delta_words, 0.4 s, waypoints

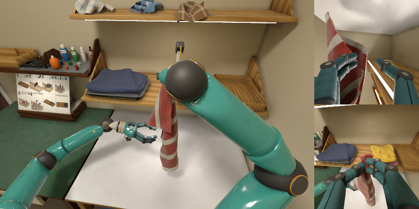R 49 232 462, 0 41 91, 100 1 0, 0, tips 0 -10 145, 12 5 147, -12 3 146. L -25 607 565, 97 26 0, 0 -1 100, 45, tips 0 31 146, 12 -31 147, -12 -31 147. Base. Camera 1601, -1 60 80, 100 1 0

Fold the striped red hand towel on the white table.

R left 1 up 1 tipaway 0t500527484i500479488m500480489 L right 22 down 7 away 1 tipnear 1 tipright 2t500501500i500500500m500500500 B500500500
